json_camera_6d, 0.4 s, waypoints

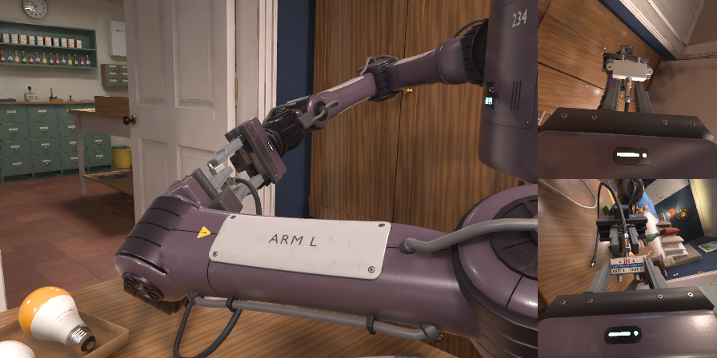R -63 -1 671, -44 45 -78, -49 -85 -21, 54. L -55 6 632, 26 -44 86, -56 -79 -24, 23. Base. Camera 294, 1 -98 -20
{"right": {"position": [-0.063, -0.001, 0.671], "rotation": [0.753, -0.292, -0.590, -0.492, -0.845, -0.209], "gripper": 0.054}, "left": {"position": [-0.055, 0.006, 0.632], "rotation": [-0.788, 0.418, 0.452, -0.559, -0.793, -0.242], "gripper": 0.023}, "base": [0.000, 0.000, 0.000]}

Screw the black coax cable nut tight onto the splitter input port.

{"right": {"position": [-0.063, -0.001, 0.671], "rotation": [0.753, -0.293, -0.589, -0.492, -0.846, -0.207], "gripper": 0.040}, "left": {"position": [-0.054, 0.006, 0.634], "rotation": [-0.708, 0.506, 0.492, -0.689, -0.648, -0.325], "gripper": 0.007}, "base": [0.000, 0.000, 0.000]}
